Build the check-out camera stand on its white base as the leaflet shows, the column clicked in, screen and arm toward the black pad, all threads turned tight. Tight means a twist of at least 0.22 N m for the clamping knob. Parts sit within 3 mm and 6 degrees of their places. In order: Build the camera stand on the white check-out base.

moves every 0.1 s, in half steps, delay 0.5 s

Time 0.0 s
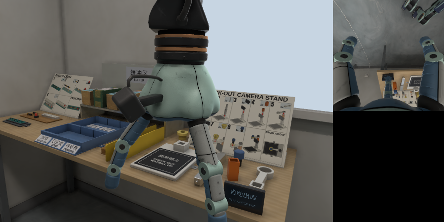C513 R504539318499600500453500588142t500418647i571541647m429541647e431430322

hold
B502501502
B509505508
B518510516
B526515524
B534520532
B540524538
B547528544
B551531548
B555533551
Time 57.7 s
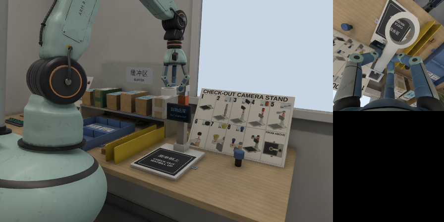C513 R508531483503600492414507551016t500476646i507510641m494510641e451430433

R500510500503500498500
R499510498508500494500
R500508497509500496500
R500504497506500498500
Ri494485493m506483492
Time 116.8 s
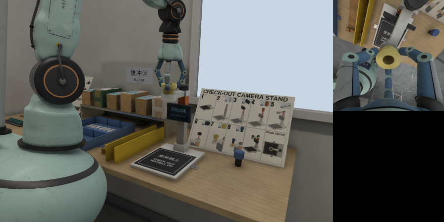C513 R502527468499600510579507439053t500466646i529517646m469517647e439425420

Rt500504499i494497499m506496499
Rt500505499
hold
R498500501497500500500t500503500i496498499m503497499
R498498501493500500500t500501500i498499499m502498499
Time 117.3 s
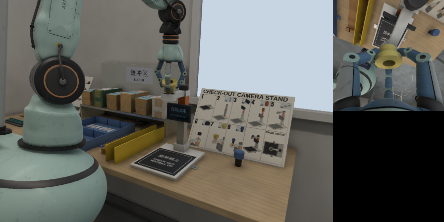C513 R503527469499600509579507439045t500469646i527515646m474516645e439425420

R500496500488500501500i499499500m501499500
R500496500484500499500t500501500i500499500m501500500
R500498500479500498500t500499500
R498498501477500500500i501500500m500500499
R498500501477500500500m499500500
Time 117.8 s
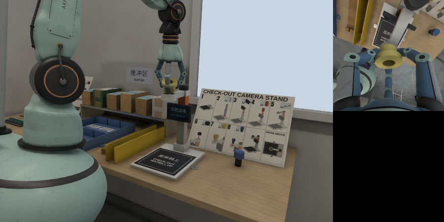C513 R502527469499600507579505439044t500469646i526514646m473515646e439425420

R498500501477500500500t500501500i499500500m500499500
R498502501480500500500t500503499i496499499m504498499
R499504498484500499500t500505499i494498498m506496498
R500504500487500500500t500504499i495498498m505497498
R500502500491500502500i497498499m504498499
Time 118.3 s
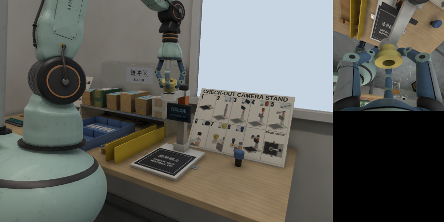C513 R502526468499599488579493439047t500468646i527515646m473516646e443426424

R500502500494500502500t500501500i498499500m502499500
R500502500497500500500i499499500
Ri500499500m501499500
Rt500501500
Rt500500501m501500500
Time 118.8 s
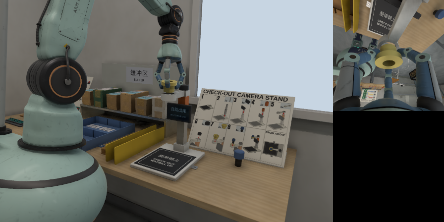C513 R502526468499597474579485441044t500470646i526515646m474515646e447428429

Ri499500500
Ri500501500m500499500
Rt500501499
R500502497
R500506497t500500499m500501500
